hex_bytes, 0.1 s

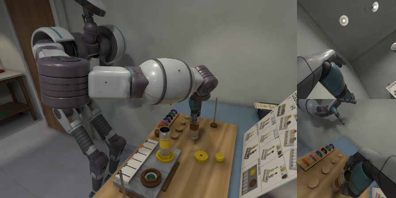R 200 416 702, -1 100 0, 32 0 95, 47, tips 21 25 153, 34 91 155, 9 92 154. L 144 294 1070, 87 2 -50, 3 100 8, 119, tips 21 14 152, 30 -130 154, 6 -130 154. Base. Camera 543, -2 40 92, 100 5 0

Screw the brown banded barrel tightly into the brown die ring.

800800800800800800AA880281C8018007E68008007E9800800800800800800800000800800800800800800800800800800800800
